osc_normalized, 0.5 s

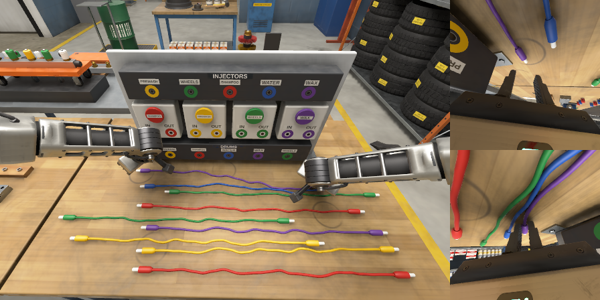R 501 -307 18, 45 -42 -79, 69 72 0, 15. L 540 290 60, 35 51 -79, -83 56 0, 38. Base. Head 0 46. Camera 121 0 555, 70 0 -72, 0 -100 0

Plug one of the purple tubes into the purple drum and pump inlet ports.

[-0.015, 0.003, 0.051, 0.000, 0.000, 0.000, 0.53, 0.000, 0.000, 0.000, 0.000, 0.000, 0.000, 0.31, 0.000, 0.000, 0.000, 0.000, 0.000]
